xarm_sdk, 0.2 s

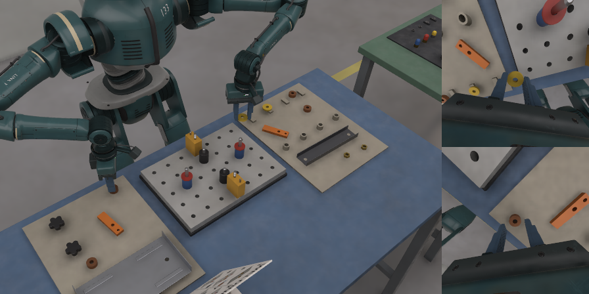R 306 -274 898, 0 0 -100, 87 -50 0, 40. L 352 186 939, 0 0 -100, -51 -86 0, 32. Base. Camera 1176 -602 1971, -53 45 -72, 63 78 3
right.set_servo_cartesian([306.1, -273.9, 898.0, -179.8, 0.0, 60.0])
right.set_gripper_position(305)
left.set_servo_cartesian([351.5, 186.2, 939.4, -179.9, 0.1, -30.4])
left.set_gripper_position(247)
base.move(0.0, 0.0, 0.0)

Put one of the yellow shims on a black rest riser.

right.set_servo_cartesian([306.0, -273.8, 897.9, -179.8, 0.0, 60.0])
left.set_servo_cartesian([363.0, 132.2, 960.4, -180.3, -0.1, -30.3])
left.set_gripper_position(7)
base.move(-0.1, -0.1, 0.0)
